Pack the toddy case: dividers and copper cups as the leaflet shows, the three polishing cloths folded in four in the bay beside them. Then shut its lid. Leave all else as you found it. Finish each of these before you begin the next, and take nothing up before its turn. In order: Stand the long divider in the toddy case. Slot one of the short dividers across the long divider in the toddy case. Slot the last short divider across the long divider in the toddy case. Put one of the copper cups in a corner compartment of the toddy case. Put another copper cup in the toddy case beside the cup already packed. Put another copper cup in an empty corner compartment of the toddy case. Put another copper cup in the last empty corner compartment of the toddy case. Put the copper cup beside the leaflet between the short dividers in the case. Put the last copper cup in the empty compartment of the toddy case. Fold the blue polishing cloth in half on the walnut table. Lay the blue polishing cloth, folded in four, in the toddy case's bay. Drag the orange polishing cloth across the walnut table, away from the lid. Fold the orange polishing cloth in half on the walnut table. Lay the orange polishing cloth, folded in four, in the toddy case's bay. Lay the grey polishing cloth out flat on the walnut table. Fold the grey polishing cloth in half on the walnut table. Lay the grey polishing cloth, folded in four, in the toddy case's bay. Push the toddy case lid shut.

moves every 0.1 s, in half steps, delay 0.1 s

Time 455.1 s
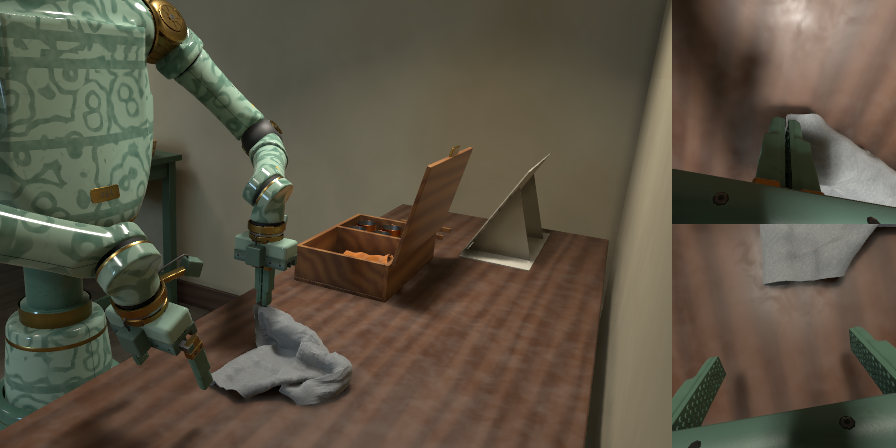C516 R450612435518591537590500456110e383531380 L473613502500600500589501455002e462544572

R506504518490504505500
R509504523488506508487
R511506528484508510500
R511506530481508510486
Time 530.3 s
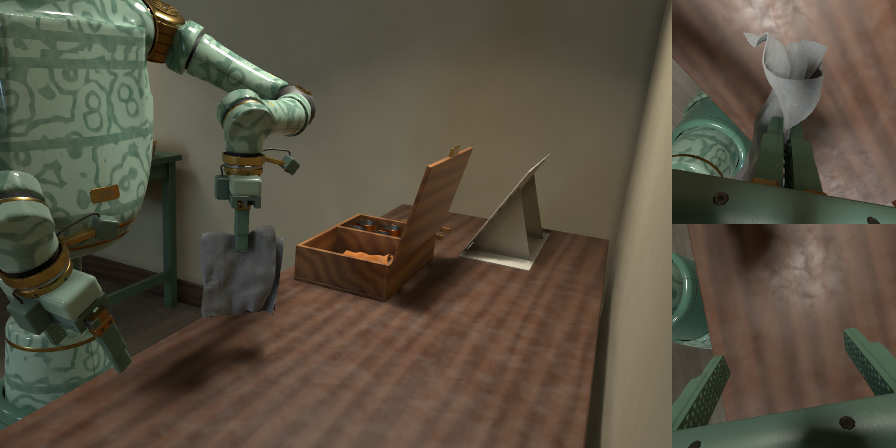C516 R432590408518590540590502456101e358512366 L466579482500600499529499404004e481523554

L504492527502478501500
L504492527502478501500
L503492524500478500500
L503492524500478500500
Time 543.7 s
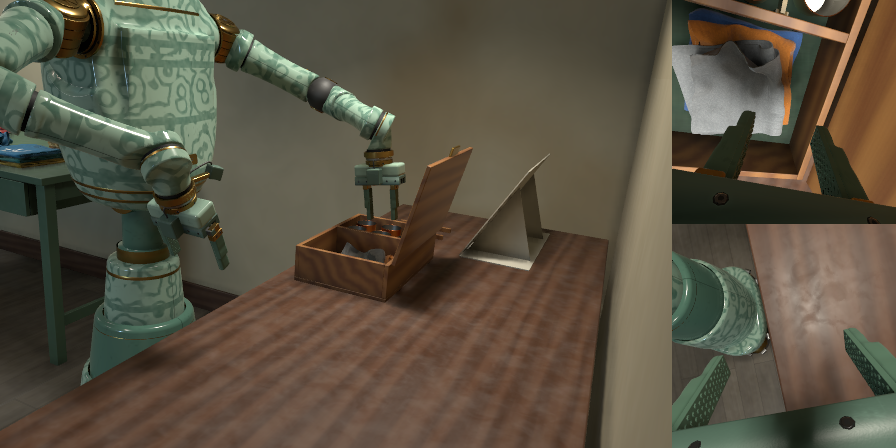C516 R445590496517590540590502456101e372512454 L533587580512599494589487457050e494521648

L485464527504500508500
L486464525503500505503
L487468521503502505500
L489474519503500505500
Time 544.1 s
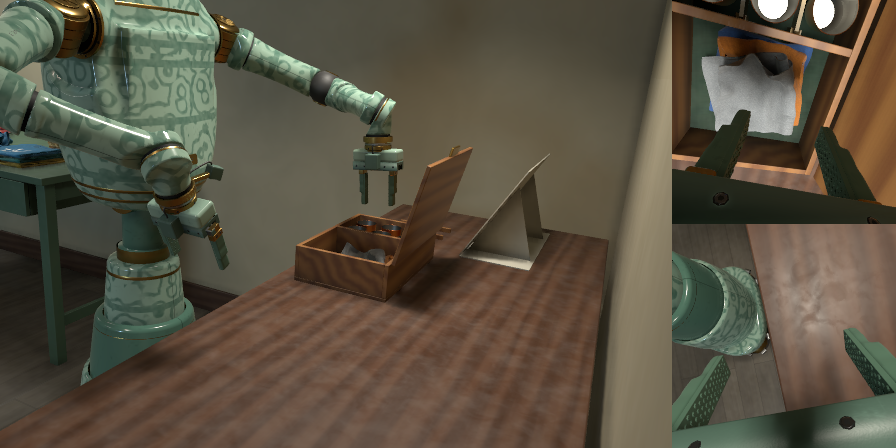C516 R445590496517590540590502456101e372512454 L531580586508600496590491457058e495517653

L493480515502500504500
L495486509502500504500
L496494505
L499498502
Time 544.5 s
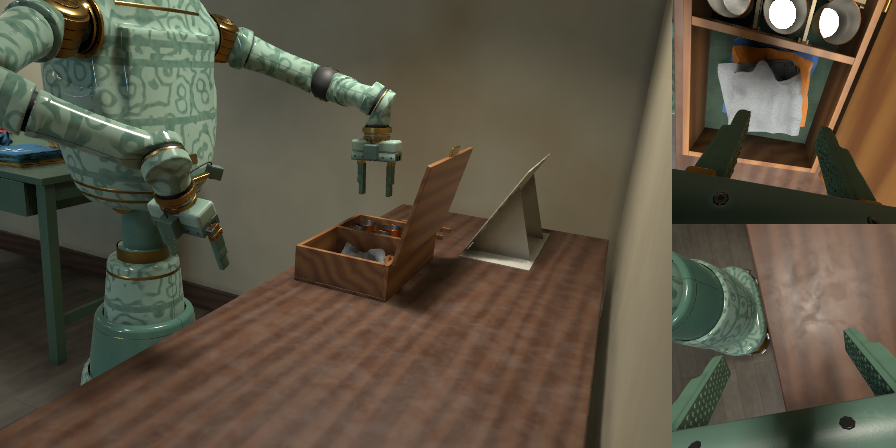C516 R445590496517590540590502456101e372512454 L529576588504600498590495456058e495515654

hold
hold
L496510502
L495522503
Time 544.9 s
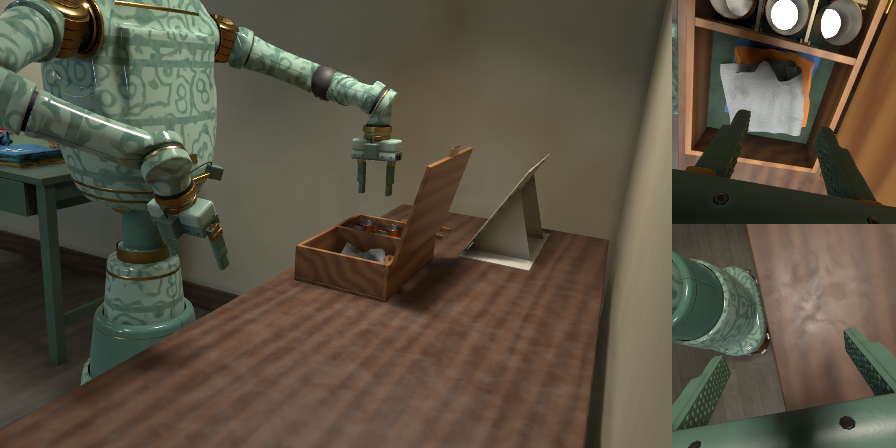C516 R445590496517590540590502456101e372512454 L529577588504600498590495456058e495515654

L492538506502500501500
L489548507500500503497e496514499
L486558507500500503500
L485562508500500503500
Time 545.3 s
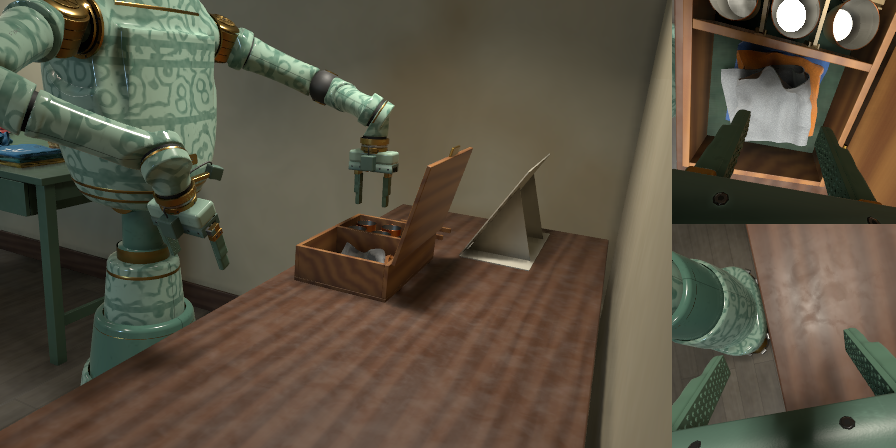C516 R445590496517590540590502456101e372512454 L527586590503600498590497456055e494518654

L485564508503500503500
L485566508503500503500
L489566507
L493566505
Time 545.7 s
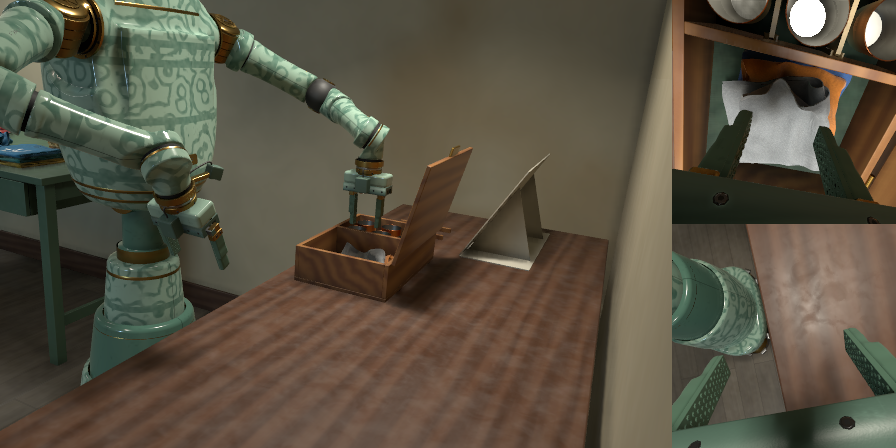C516 R445590496517590540590502456101e372512454 L524600591500600500590500456055e492525653

L496558505500500500500
L497550503
L500536500
L500524500
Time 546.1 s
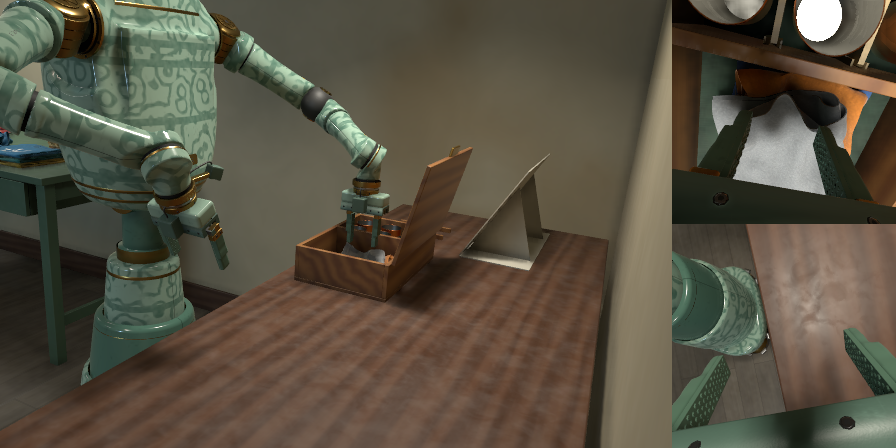C516 R445590496517590540590502456101e372512454 L524611592500600500590500456055e489530650

L498510499
L499502502500500500497
L499500502500500500508
hold
hold
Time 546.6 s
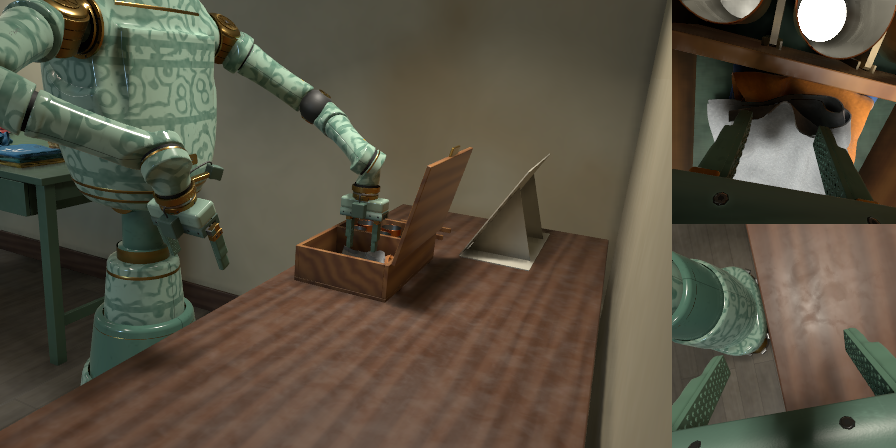C516 R445590496517590540590502456101e372512454 L524612592500600500590500456055e489531649

L500498500
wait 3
L500500500
L500506500
L500510500
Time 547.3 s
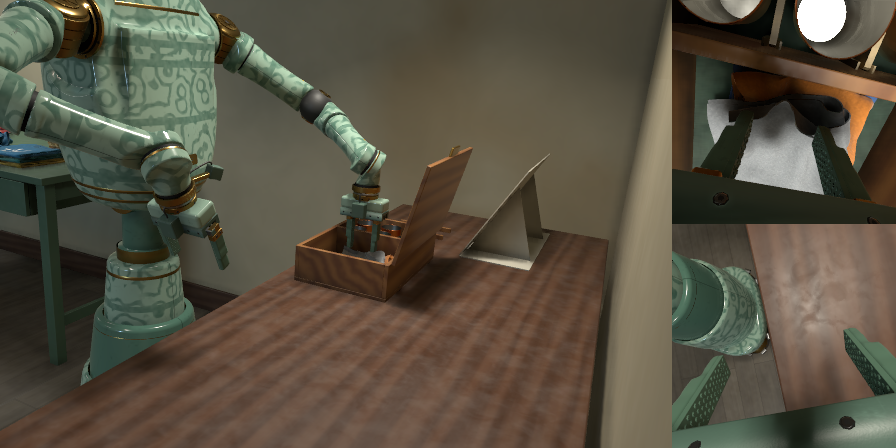C516 R445590496517590540590502456101e372512454 L524612591500600500590500456053e489531649

L499512502
L500510500
L500510500
L498510499
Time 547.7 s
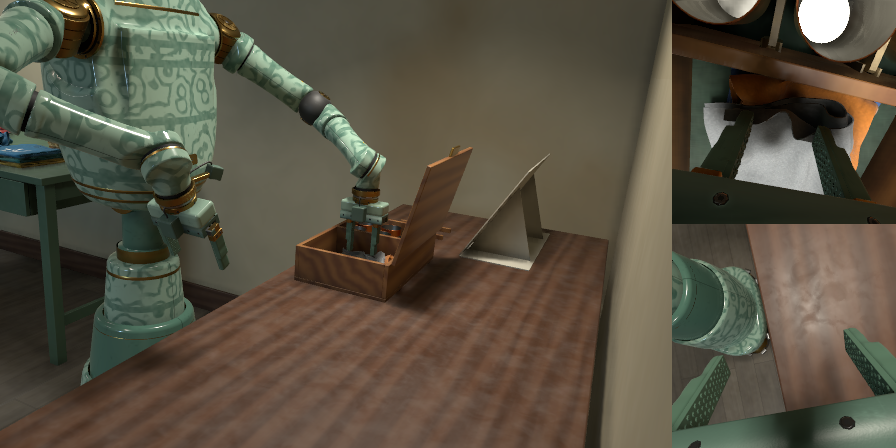C516 R445590496517590540590502456101e372512454 L524615591500600500590500456053e488532648

L498512499
L500512500
L499512502
L499512502
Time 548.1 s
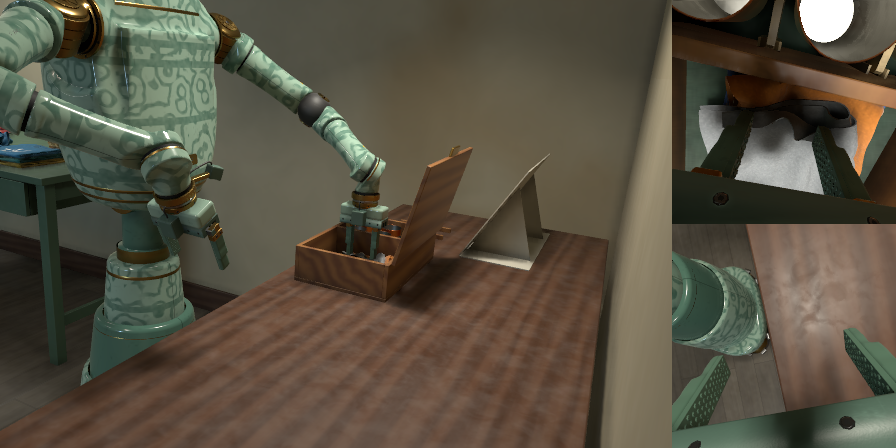C516 R445590496517590540590502456101e372512454 L524618591500600500590500456053e488533647

L499512502
L500510500
L500510500
L500510500
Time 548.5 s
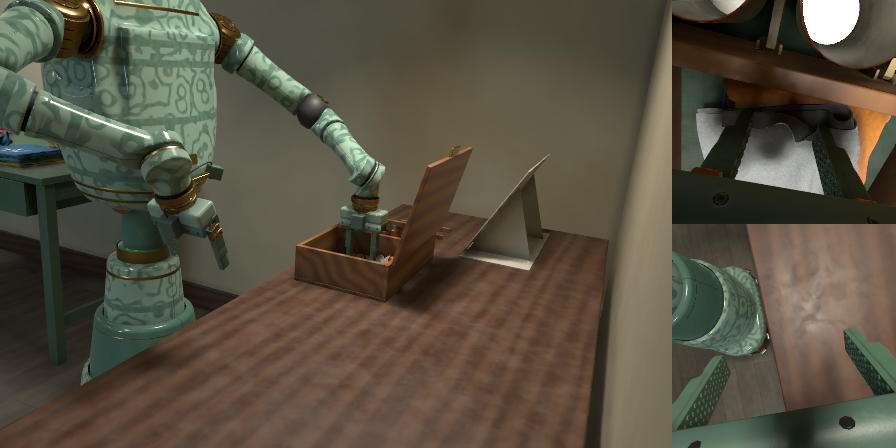C516 R445590496517590540590502456101e372512454 L524620591500600500590500456053e487534646

hold
L500500500
L500498500
hold
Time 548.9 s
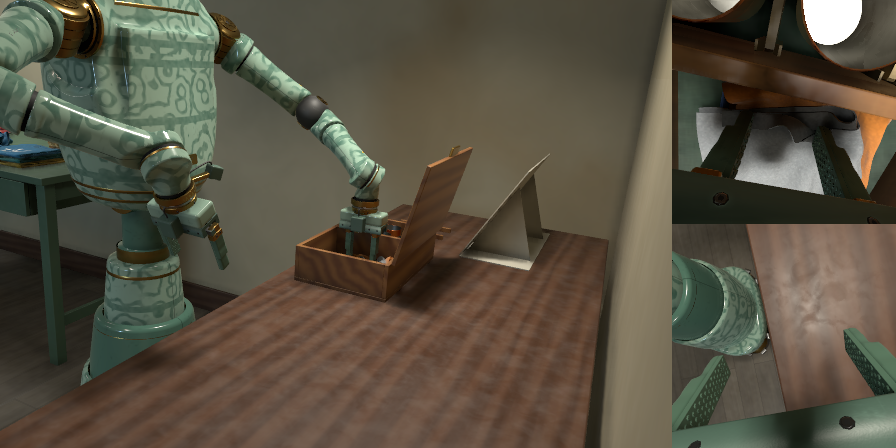C516 R445590496517590540590502456101e372512454 L524621591500600500590500456053e487534646

hold
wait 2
L500486500
L500470500
L500450500
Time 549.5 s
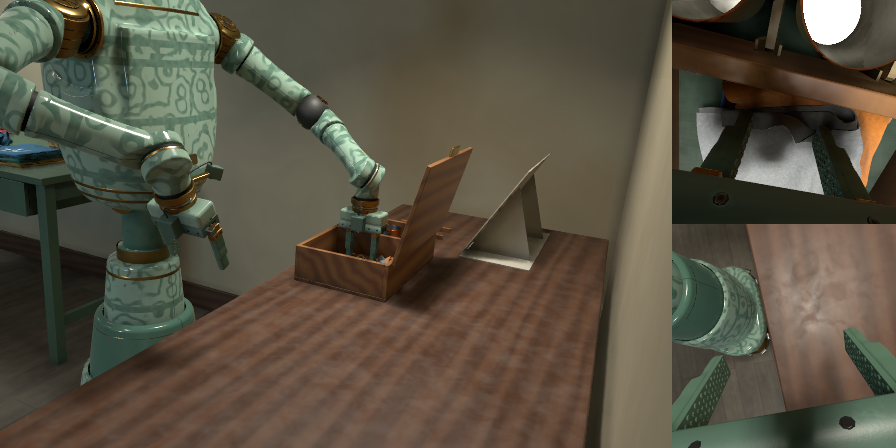C516 R445591496517590540590502456101e372512454 L524619591500600500590500456053e488533647

L499436502
L502424501
L506418502498500499505
L512414505498500496500
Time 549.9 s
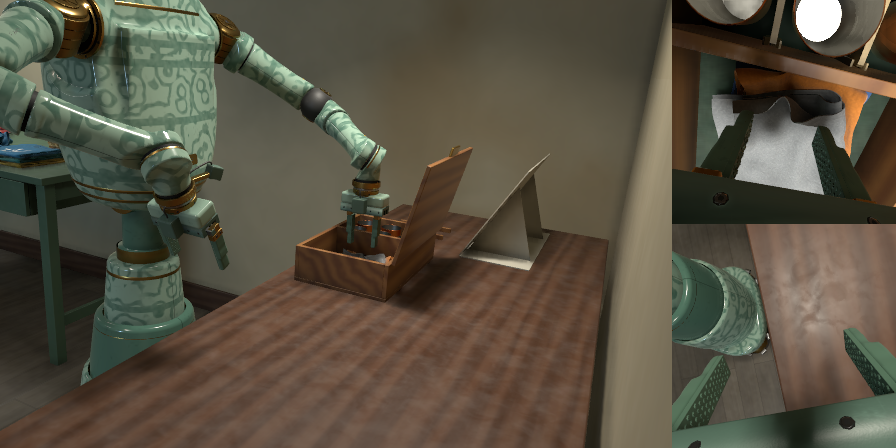C516 R445590496517590540590502456101e372512454 L524605591501600500590499456057e491527653

L518414507497500495504
L522416508497500495500
L522416508497500495504
L522416508497500495500
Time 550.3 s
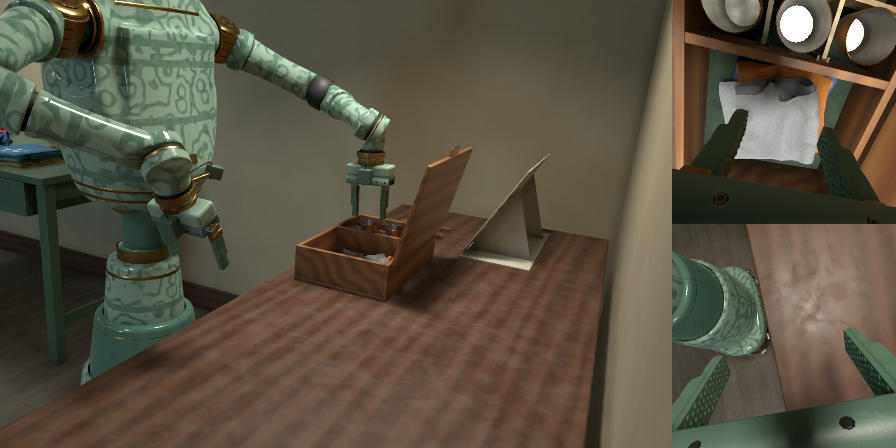C516 R445590496517590540590502456101e372512454 L528588593505600497590494456066e493519658

L522418508497500495500
L519426508498502493500
L516438509500500494504
L512454505498500496500
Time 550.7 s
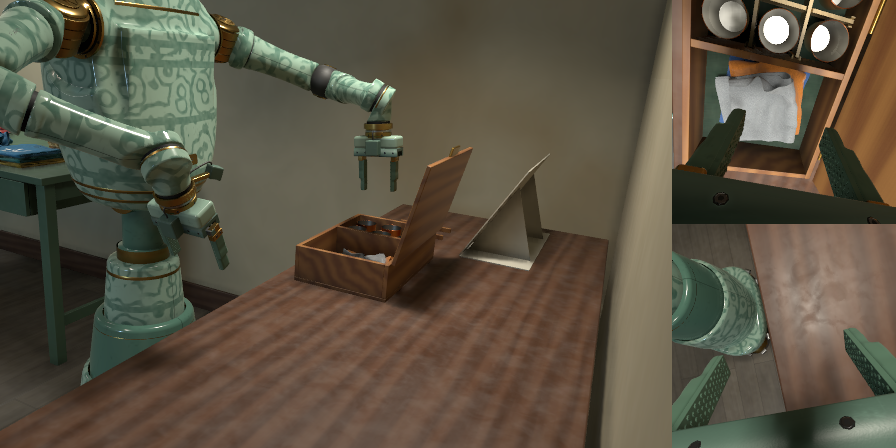C516 R445590496517590540590502456101e372512454 L532571594510599495589489456070e494512662

L509468502
hold
L502494501
hold
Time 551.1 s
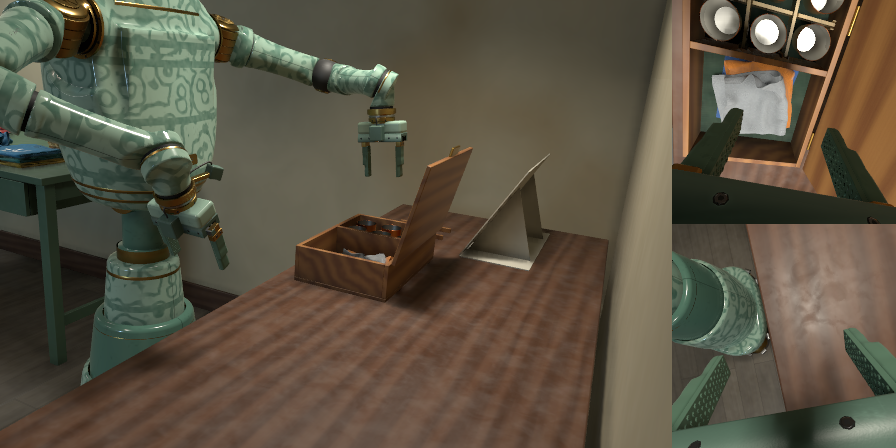C516 R445590496517590540590502456101e372512454 L534566595511599495589488456070e495510662

hold
L505488497498500499497
L515476492498500496491
L524460487498500493500
L533448483496500492493
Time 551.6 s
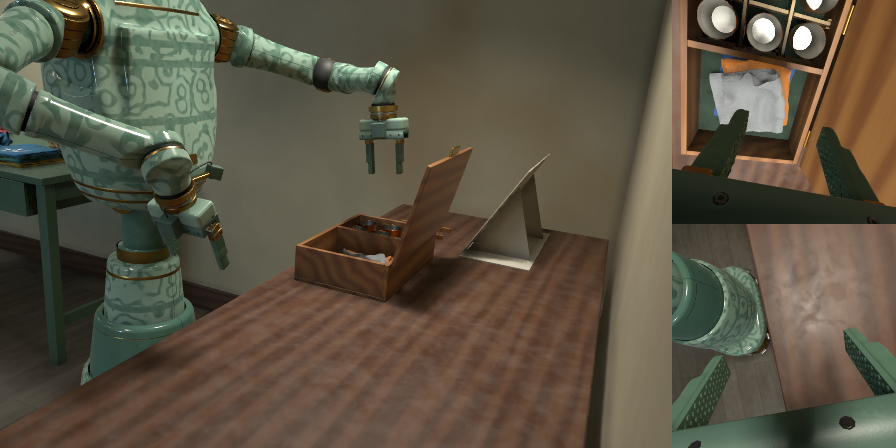C516 R445590496517590540590502456101e372512454 L536563594513599494589486456061e495508661

L539436478495500490500
L544432477493500489492
L548434475495500488500
L550440475496500489494
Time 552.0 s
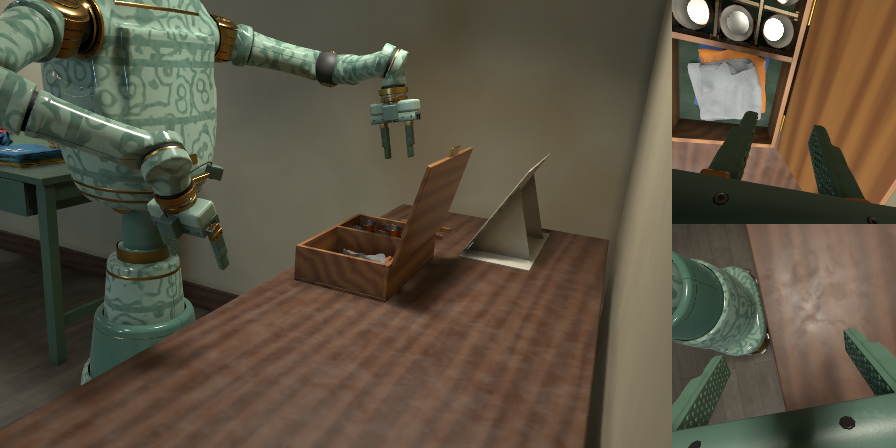C516 R445590496517590540590502456101e372512454 L545550589519598490588478457046e498503656

L556452471496498492500
L561464468497500495493
L568476466498500496500
L574484466500500497495
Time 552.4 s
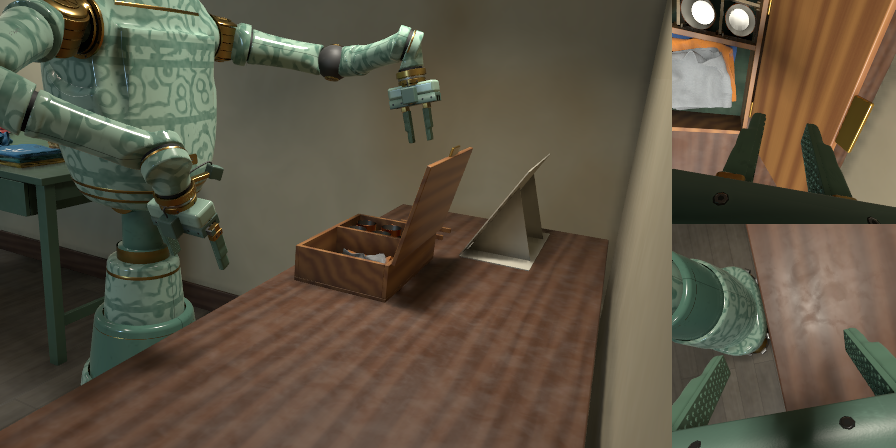C516 R445590496517590540590502456101e372512454 L557541583524596488587473458033e500500644

L567492468
L555494473
L541496480
L529498488
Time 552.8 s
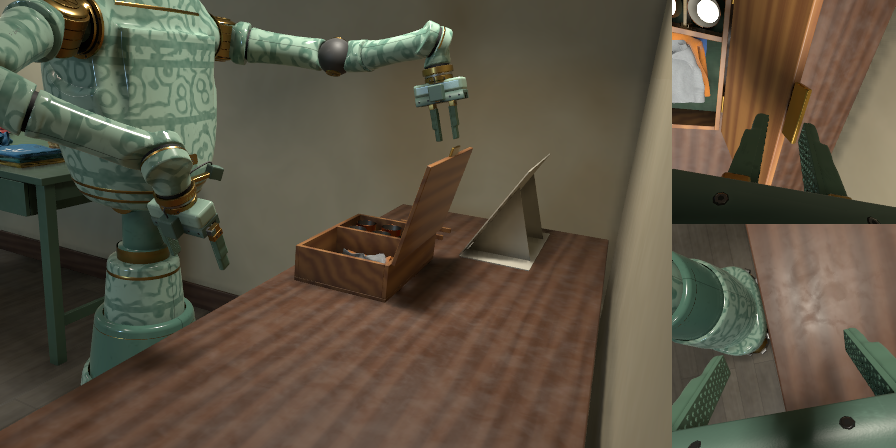C516 R446591496517590540590502456101e372512454 L570539576524596488587473458028e500495626

hold
L506500500500500497497
hold
hold
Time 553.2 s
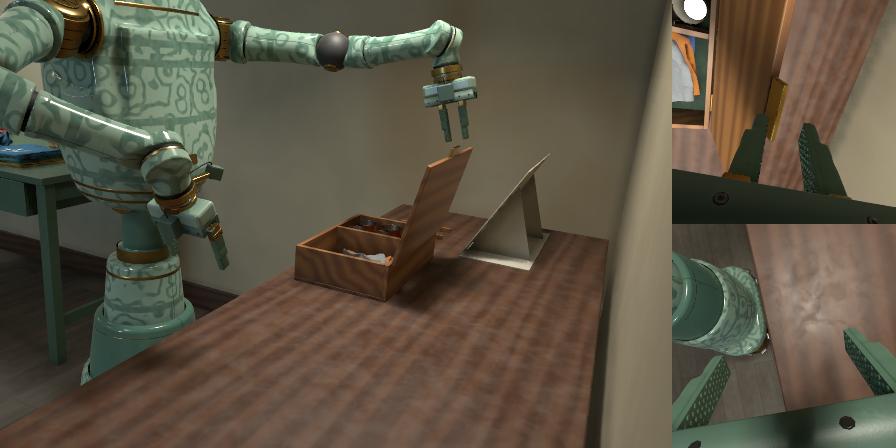C516 R446590496517590540590502456101e372512454 L573539575525596488586472458025e499494622

hold
hold
hold
L499502502
L497506500
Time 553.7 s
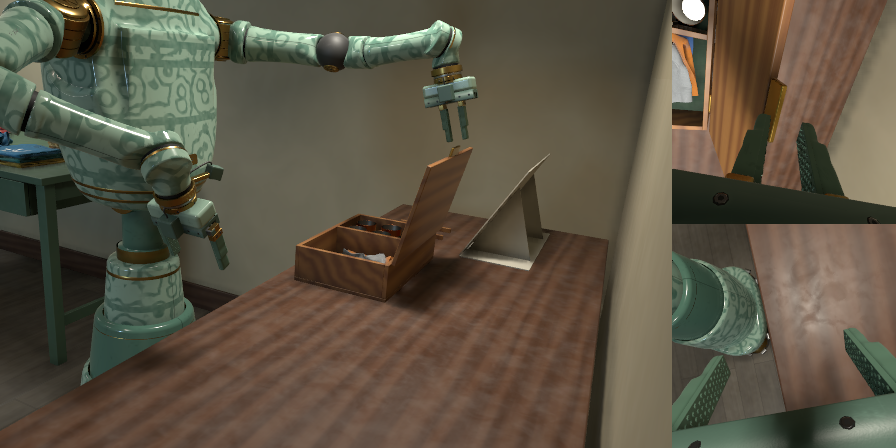C516 R445590496517590540590502456101e372512454 L573539575525596488586472458025e499494623

L497508500
L497510500
L499510502
L499510502
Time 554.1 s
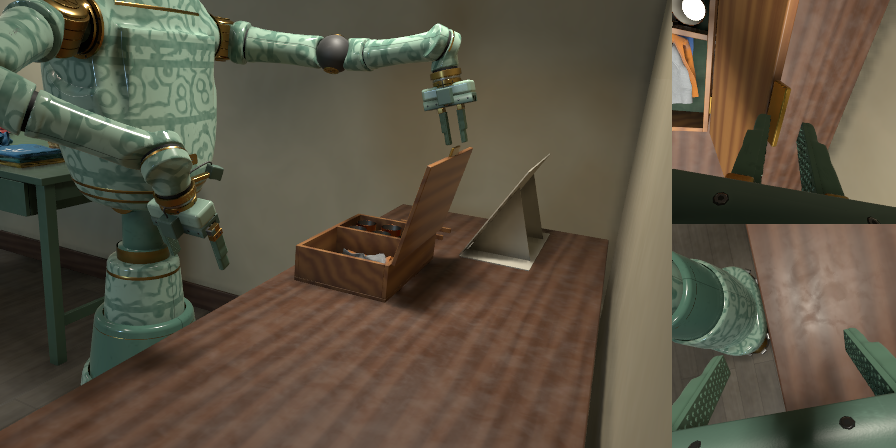C516 R445590496517590540590502456101e372512454 L572541575525596488586472458025e500496623

L497510503
L496510502
L496512502
L499512502
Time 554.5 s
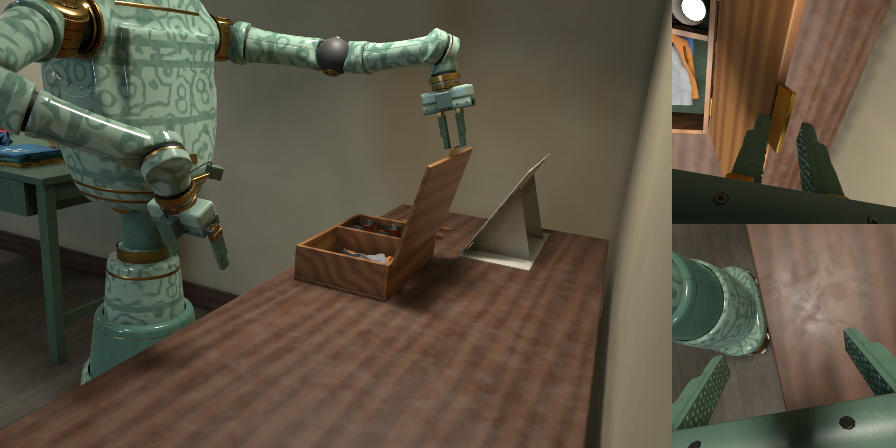C516 R445590496517590540590502456101e372512454 L572544575525596488586472458025e500497625

L499512502
L497510500499498502500
L499508502
L499508502500500500500
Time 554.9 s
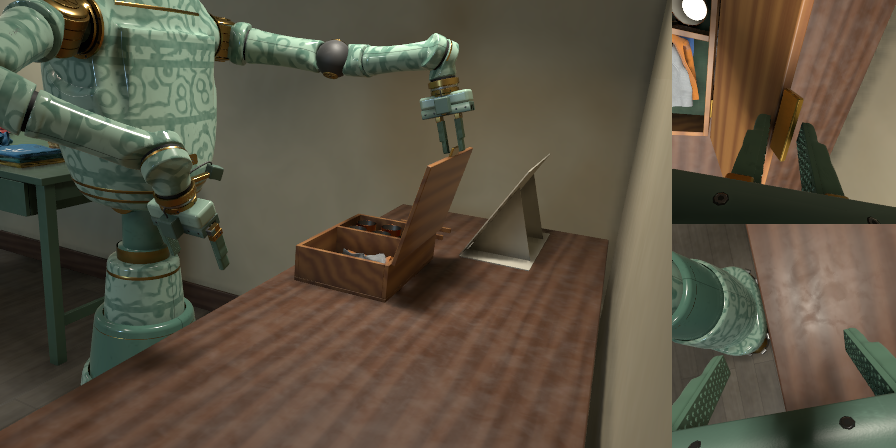C516 R445590496517590540590502456101e372512454 L572546576525596488587473458025e500498625

L497508500
hold
L499502502
hold
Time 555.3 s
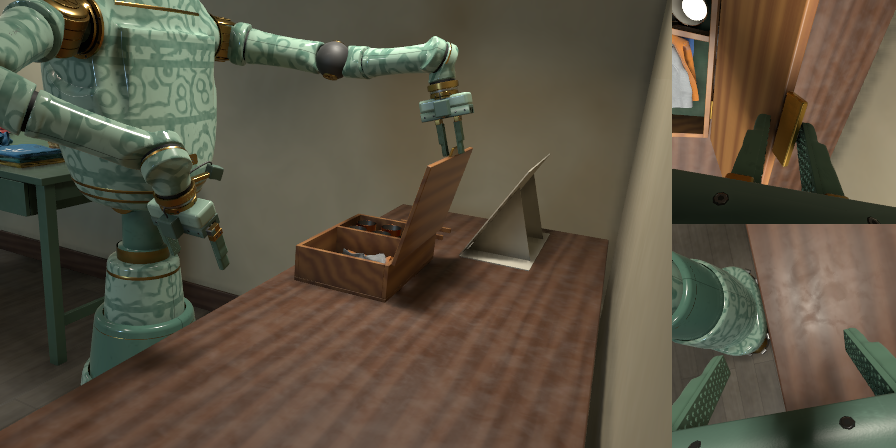C516 R445590496517590540590502456101e372512454 L571547576525596488587473458025e500499625

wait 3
L497498500
L496496502498500499500
L492496504
L490496505500500497500
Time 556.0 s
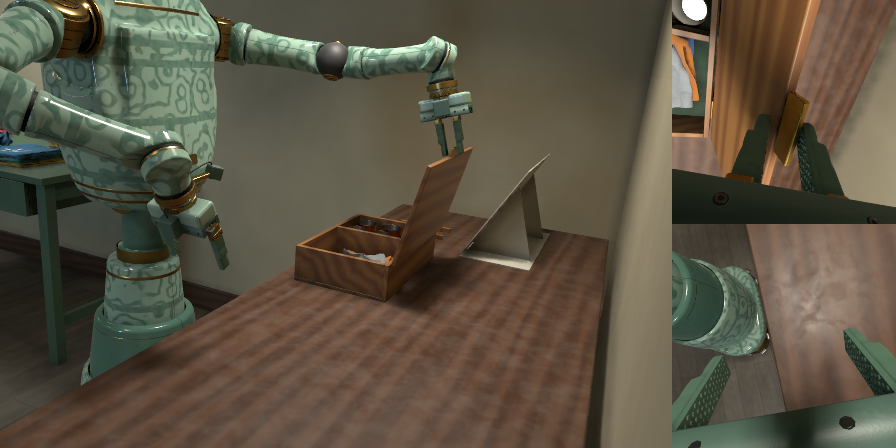C516 R446590496517590540590502456101e372512454 L571547576525596487586472458025e500500627

L489496507500500497500
L489496507497500497500
L489496507497500497500
L489496507
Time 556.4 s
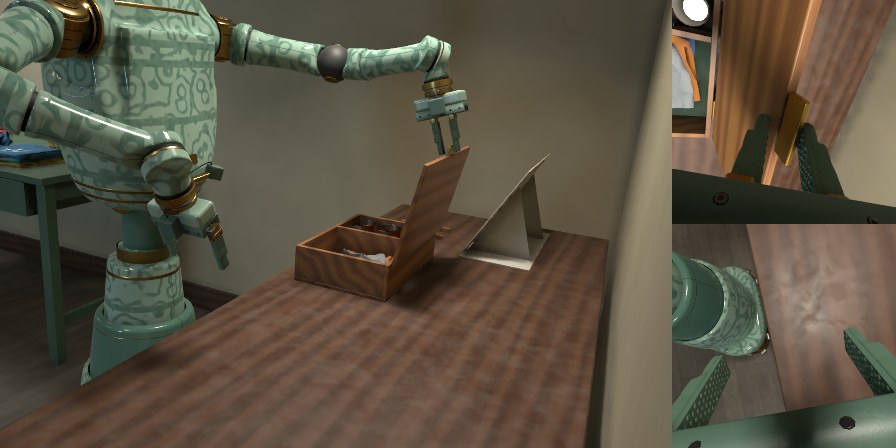C516 R445590496517590540590502456101e372512454 L569546577527595486586469459025e500501633

L489496507500500497500e502498523
L489496504
L488496505500500497500
L488498505497500497500
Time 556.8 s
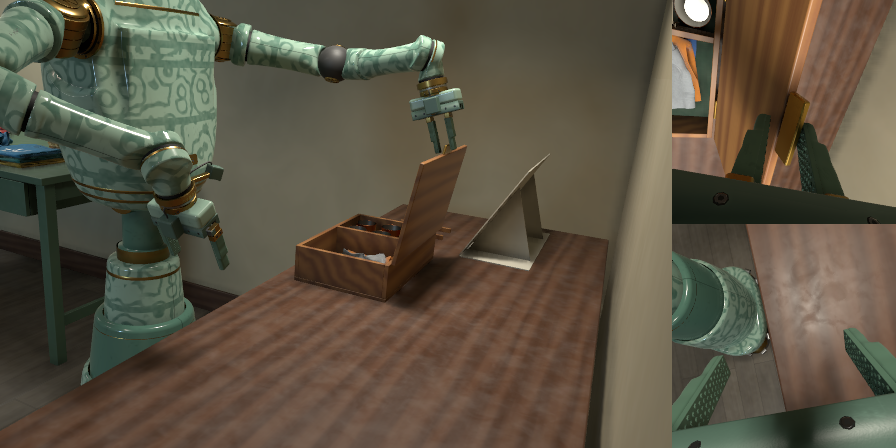C516 R446590496517590540590502456101e372512454 L567546578529595486585468459025e500501637

L489498507
L489498507498500499500
L490496505500500497500
L490498505500500497500
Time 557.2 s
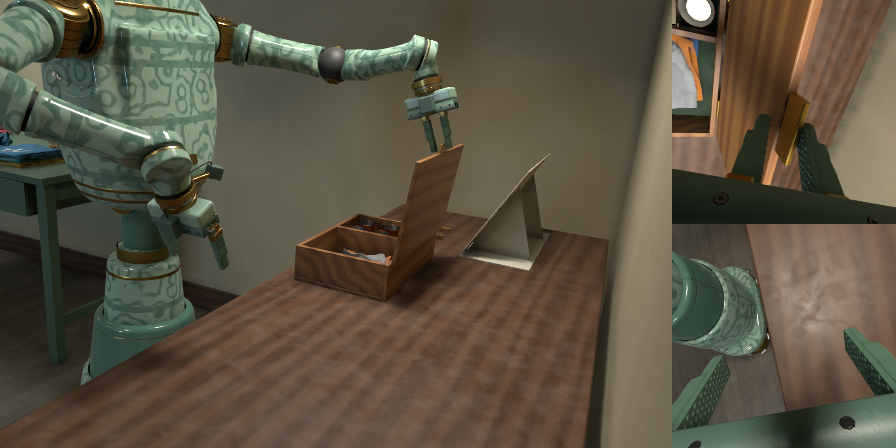C516 R446590496517590540590502456101e372512454 L565546579531594485584465459025e500502642

L493498505
L495498503
hold
hold
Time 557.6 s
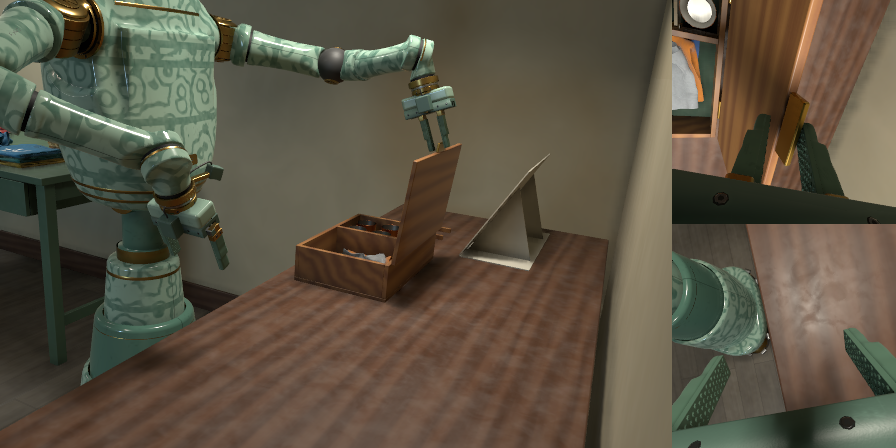C516 R445590496517590540590502456101e372512454 L564545580532594485584465459025e500502643

L493498502500500497500
L486498507498500496500
L478498510497500495500
L476496513495500493497
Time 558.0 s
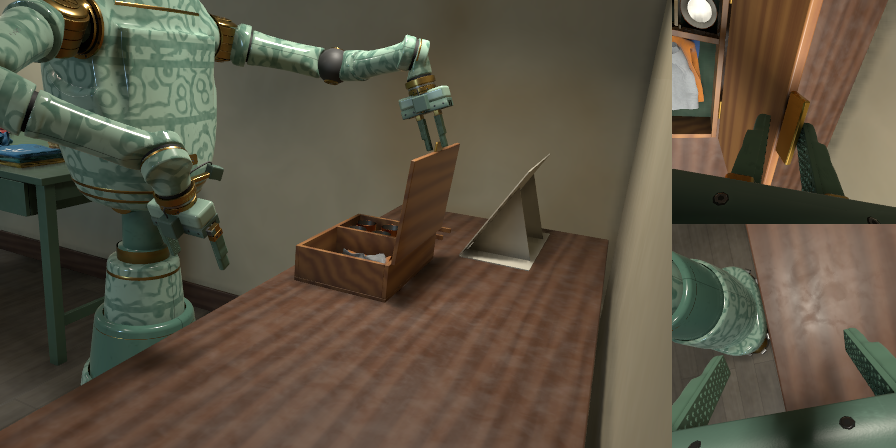C516 R445590496517590540590502456101e372512454 L561545581534593484583462460025e499503647

L471496515496502492500
L467498517496502492500
L464500517495500490500
L464500517495500490500
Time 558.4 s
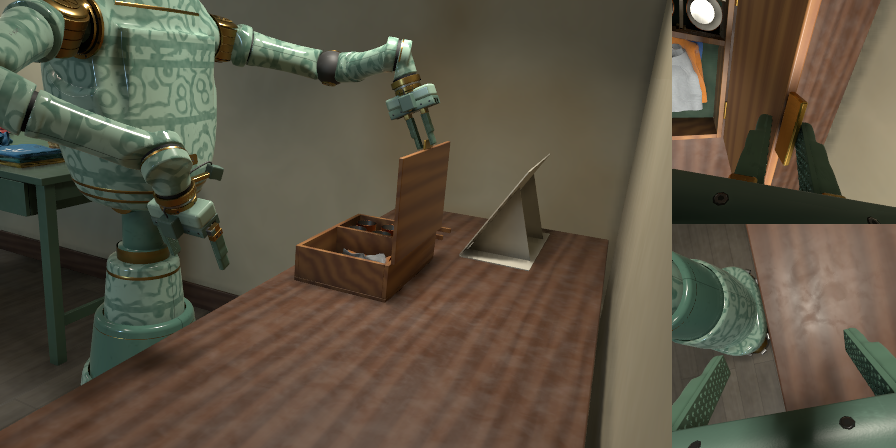C516 R446590496517590540590502456101e372512454 L555545584540589480580455460022e497505657

L464502517496500492500
L466502516496500492497
L466504516496500492500
L467504517495500490500
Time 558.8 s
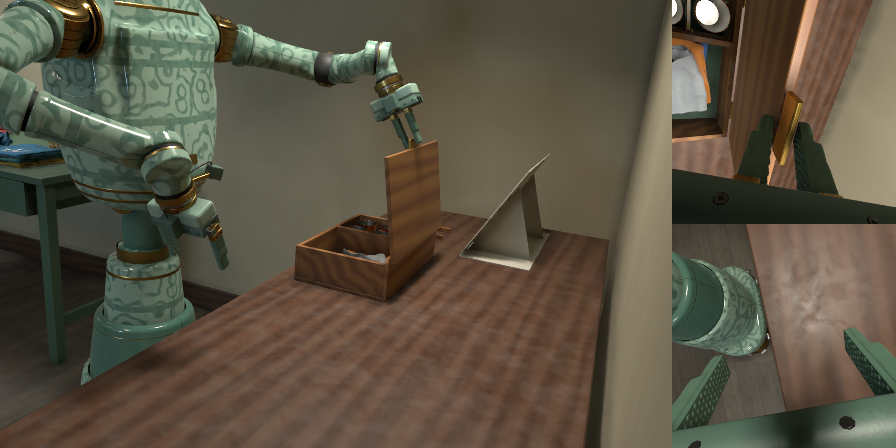C516 R445590496517590540590502456101e372512454 L548545587546586478577449462019e494506666

L467506517495500490500
L466508516496500492500
L466510516496500492500
L469510515496500492500
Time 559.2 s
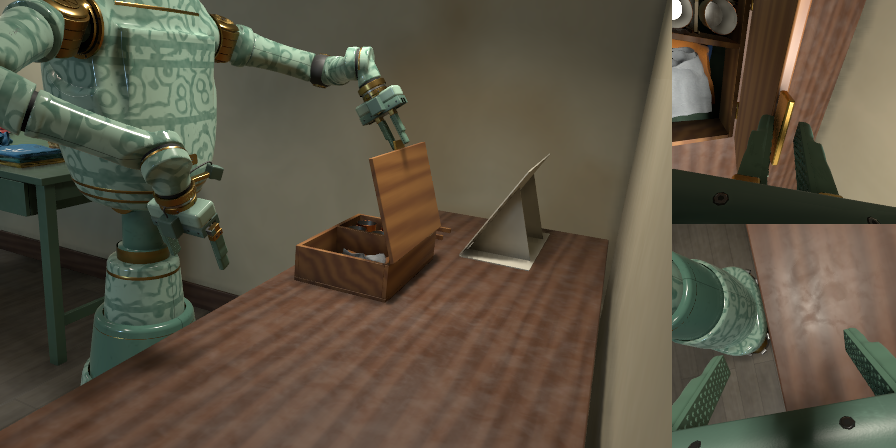C516 R445590496517590540590502456101e372512454 L541547591552582475573443464019e491507673

L469512515496500492500
L469512515495500490500
L469514515495500490500
L469514515496500492500
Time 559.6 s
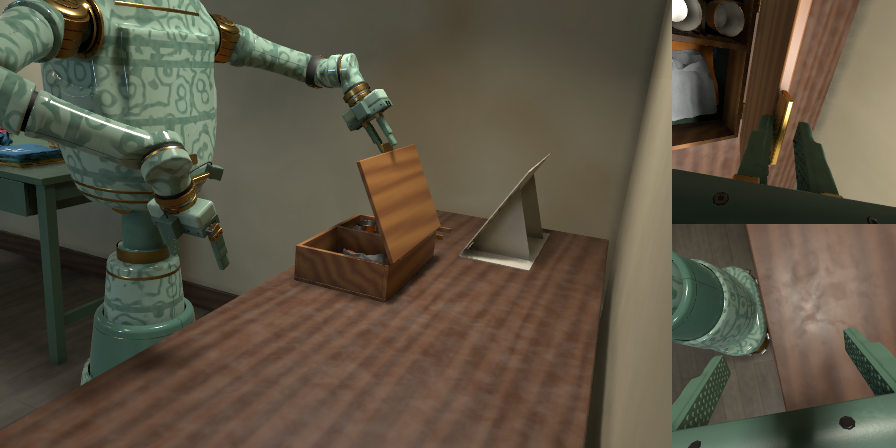C516 R445590496517590540590502456101e372512454 L534550594557577472569437466019e487508680

L469514515496500492500
L470516514496500492500
L470518514495500490500
L473520514495500490500
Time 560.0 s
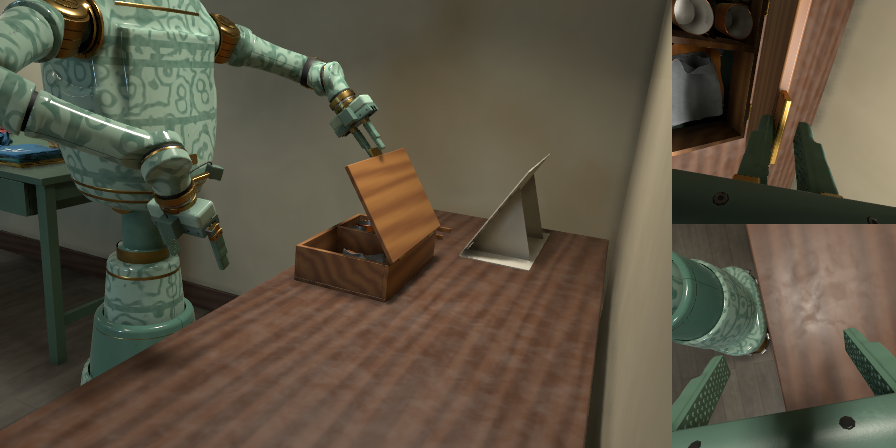C516 R445590496517590540590502456101e372512454 L528553597562573470565431468019e482510685

L471520515496500492500
L473520514496500492500
L477520512496500492500
L481518510496500492500
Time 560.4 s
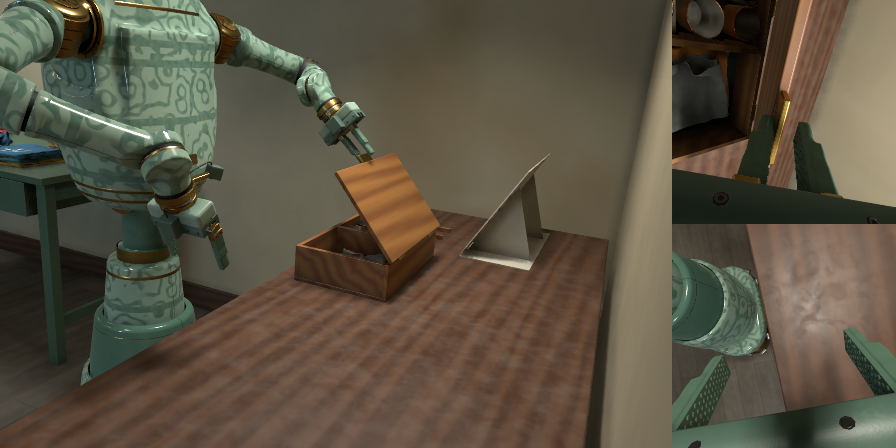C516 R445590496517590540590502456101e372512454 L523557600566568468561427470019e479511689

L486512507
L490506505500500497500
L495502503
hold
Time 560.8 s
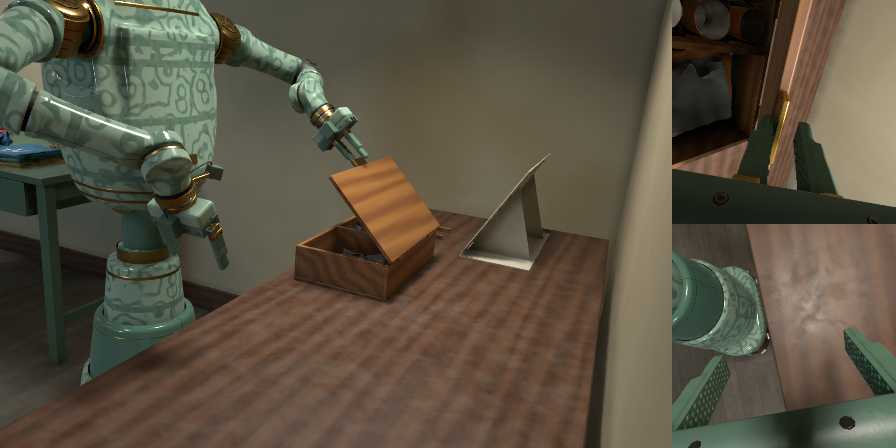C516 R445590496517590540590502456101e372512454 L520559601568566467559425471020e477511690

hold
L500500500
L498502499498500499500
L489510504497500495500
L478522510496500492500
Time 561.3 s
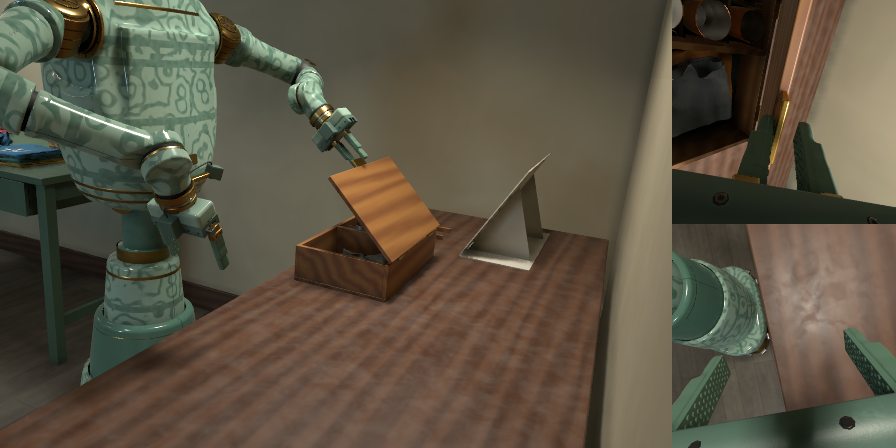C516 R445590496517590540590502456101e372512454 L519560601569565466558424471019e476512691

L474528515495500490500
L473532514495500490500
L473534514495500488500
L474536512495500488500
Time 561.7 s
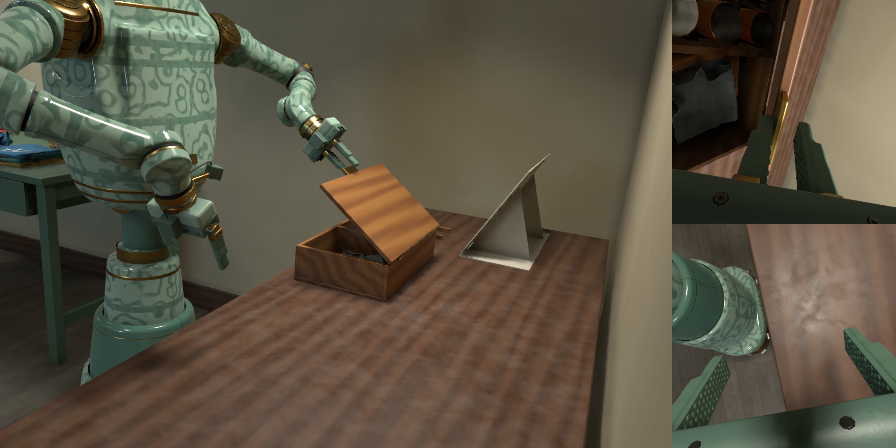C516 R445590496517590540590502456101e372512454 L514566604573558464552419474020e473515693

L477536512495500488500
L477536512495500490500e490514502
L478538510495500490500
L481538510495500488500
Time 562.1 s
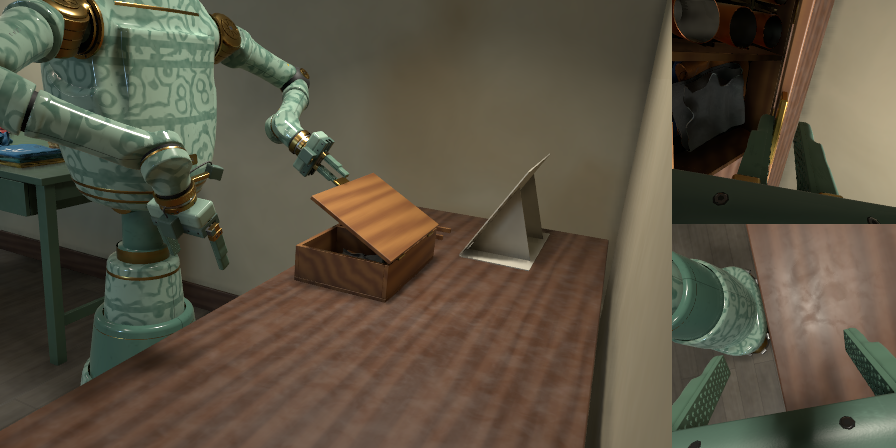C516 R445590496517590540590502456101e372512454 L509574606577551462546414478020e470518694

L481538510495500488500
L482536509495500490500
L484534507496500492500
L486536507495500490500
